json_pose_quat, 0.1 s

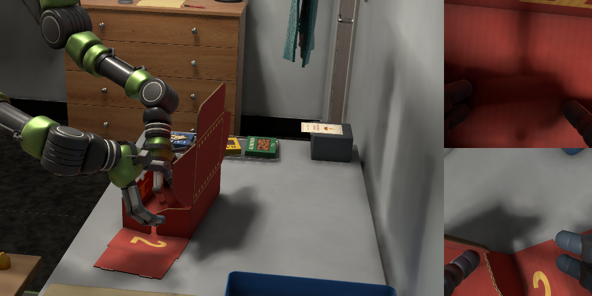R 527 -276 890, 68 9 -73, -29 -88 -38, 66, tips 0 -42 142, 12 41 143, -12 41 143. L 494 -66 800, 25 -1 -97, -13 -99 -2, 82, tips 0 49 145, 12 -49 147, -12 -51 145. Camera 769 -1384 1486, -11 92 -38, 99 14 3
{"right": {"position": [0.527, -0.276, 0.890], "rotation": [0.130, -0.907, 0.207, -0.343], "gripper": 0.066, "thumb": [0.000, -0.042, 0.142], "index": [0.012, 0.041, 0.143], "middle": [-0.012, 0.041, 0.143]}, "left": {"position": [0.494, -0.066, 0.800], "rotation": [0.004, -0.990, 0.064, -0.125], "gripper": 0.082, "thumb": [0.000, 0.049, 0.145], "index": [0.012, -0.049, 0.147], "middle": [-0.012, -0.051, 0.145]}}

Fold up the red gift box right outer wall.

{"right": {"position": [0.556, -0.288, 0.885], "rotation": [0.129, -0.907, 0.208, -0.342], "index": [0.012, 0.041, 0.142]}, "left": {"position": [0.491, -0.063, 0.784], "rotation": [0.007, -0.990, 0.065, -0.121], "thumb": [0.000, 0.051, 0.145], "middle": [-0.012, -0.048, 0.147]}}
